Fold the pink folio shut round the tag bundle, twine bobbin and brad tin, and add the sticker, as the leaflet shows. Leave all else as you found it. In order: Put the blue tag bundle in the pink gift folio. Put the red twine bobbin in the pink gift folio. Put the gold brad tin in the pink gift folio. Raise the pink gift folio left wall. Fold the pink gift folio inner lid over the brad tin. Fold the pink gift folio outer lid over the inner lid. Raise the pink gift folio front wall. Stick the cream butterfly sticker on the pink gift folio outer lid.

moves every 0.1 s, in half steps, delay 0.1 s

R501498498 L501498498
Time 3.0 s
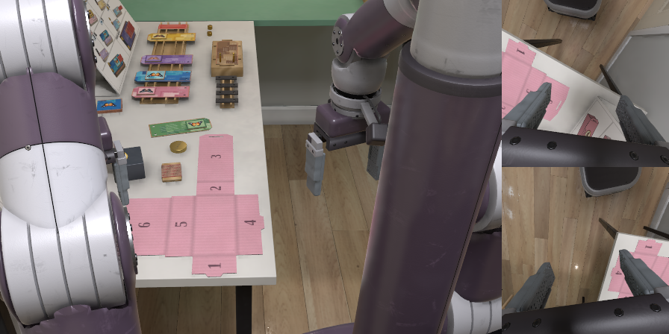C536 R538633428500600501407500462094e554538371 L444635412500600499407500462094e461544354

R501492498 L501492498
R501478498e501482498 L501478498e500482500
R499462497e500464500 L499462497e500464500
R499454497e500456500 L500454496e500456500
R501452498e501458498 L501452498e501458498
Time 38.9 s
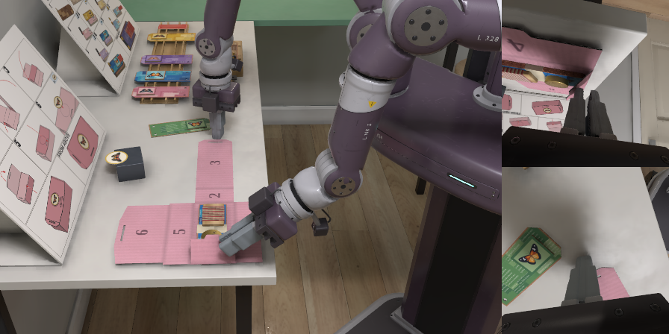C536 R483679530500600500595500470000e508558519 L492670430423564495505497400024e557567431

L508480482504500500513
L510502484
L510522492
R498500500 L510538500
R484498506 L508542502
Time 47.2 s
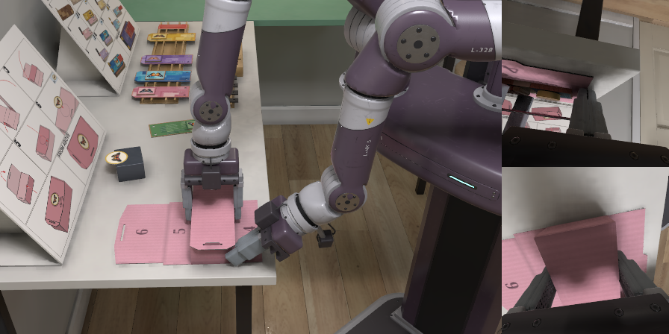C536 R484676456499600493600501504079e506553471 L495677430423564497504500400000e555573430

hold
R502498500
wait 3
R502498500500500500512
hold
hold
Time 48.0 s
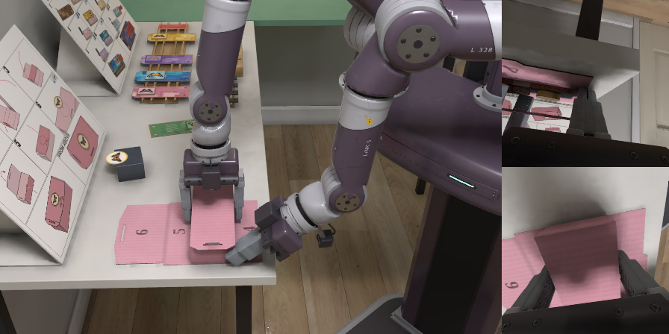C536 R484676456499600493600501505092e506553471 L495677430423564497504500400000e555573430

hold
R504494502
R504480506500500498500
R504462510
R504442508
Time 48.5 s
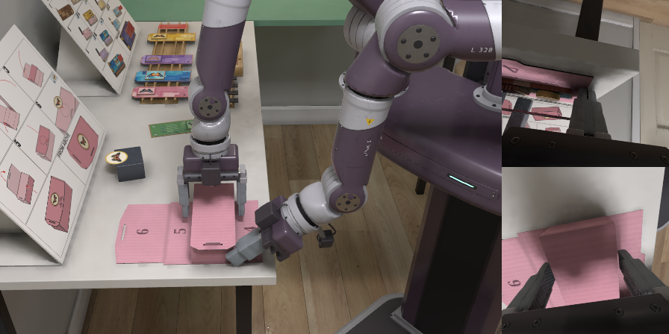C536 R484673457500600493600500505091e507552472 L495677430423564497504500400000e555573430

R502430498
R488436476502500500500 L508496500500500502500
R471450453504500500460 L516496500500500506500
R455476433510500506460 L524496502500500510500
R445498423518500512460 L530494501500500512500
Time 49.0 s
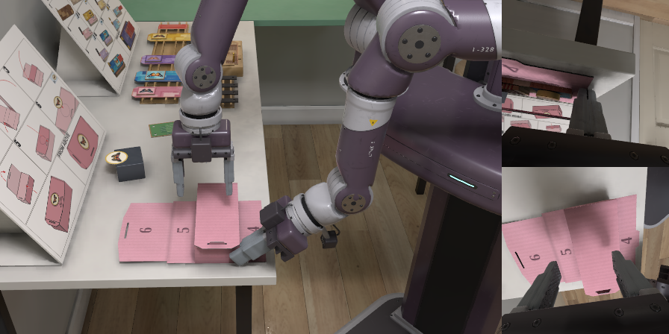C536 R481659453500600494600500504074e514543473 L496677430422563497504500400000e555573430

R443506419522502516460 L534494501500500512500
R442506417522502518466 L534496501498500512500
R445510419520502518500 L526496502498500512500
R449520427518502518500 L518496502500500508500
R465540449512500514500
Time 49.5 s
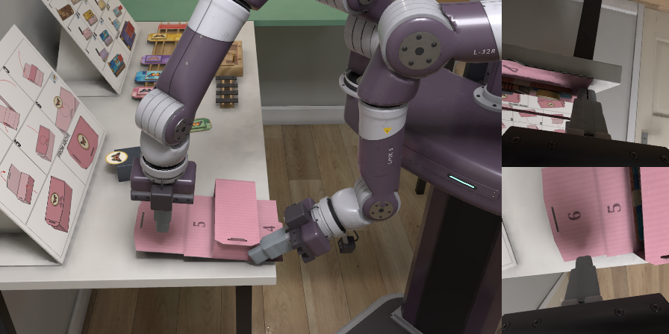C536 R464660429487598515599513504000e511555455 L505676430416554496504500400000e556575432

R481560472506500508500 L504498500
R494570490
R502566498
R504540500 L502498502500500502500
hold
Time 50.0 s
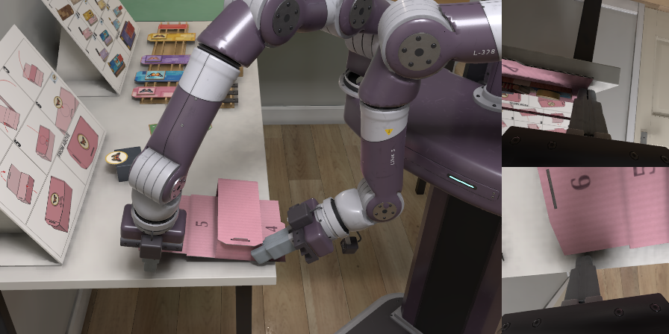C536 R460676424483596520598517504000e507572446 L505676430415553496504500400000e557576432

L502498500
R502498500
R502498502
R502498510
R504498518
R504498520
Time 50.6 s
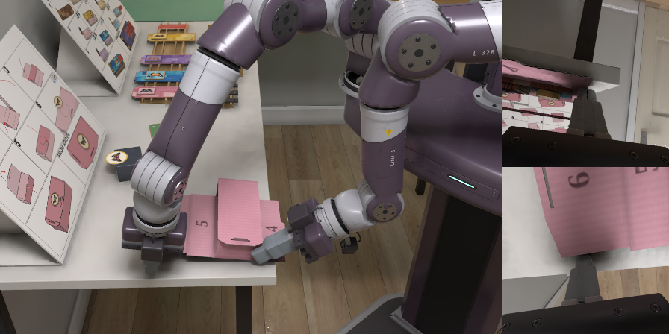C536 R460677425482596519598517504000e507572447 L505676430415553497504500400000e557576432

R502494516502500502500
R500488512510502506500 L502500500500500496500
R500478508518504512500 L502502498500498492500
R504468504522504514500 L500502498500498488500
R512460504522504512500 L500502498500498486500
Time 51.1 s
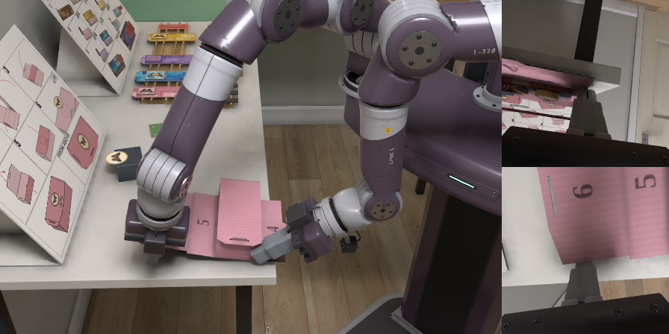C536 R460675428480595524598520504000e508571446 L505676430416555497504500400001e557575432

R526458504514504504500 L502502498500498488500
R538456503506502494500 L502502500502500490500
R550456503500500484500 L502502500502500492500
R558460501498500478500 L502500498500498496500
R562468503496500476500
